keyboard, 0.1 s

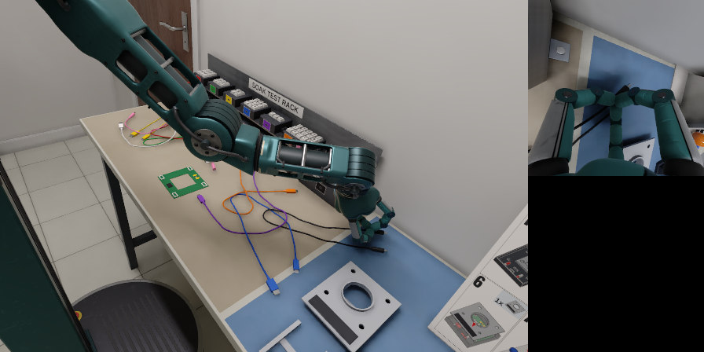R 306 525 514, 58 82 -5, 33 -29 -90, 1, tips 0 -9 136, 6 3 134, -9 5 137. Base. Camera 554, 6 60 80, 100 -9 0

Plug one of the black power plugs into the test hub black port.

> a12 r6 s6 q1 j1 x1
